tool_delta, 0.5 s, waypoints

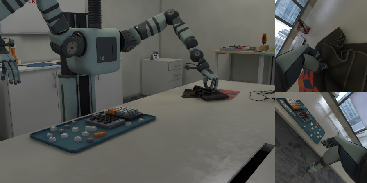R -451 168 1024, 0 100 0, 78 0 -62, 81, tips 13 -10 103, 18 89 104, 3 90 105, -11 90 102. L 369 310 1475, 1 100 0, -68 1 73, 6, tips 14 -23 105, 18 -42 105, 3 -41 106, -11 -39 103. Base. Camera 334, 0 20 98, 100 1 0

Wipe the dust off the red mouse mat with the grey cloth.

R501500499500500500500 L393534503500500500495t508449466i495531480m502517489r500501500 B500500500
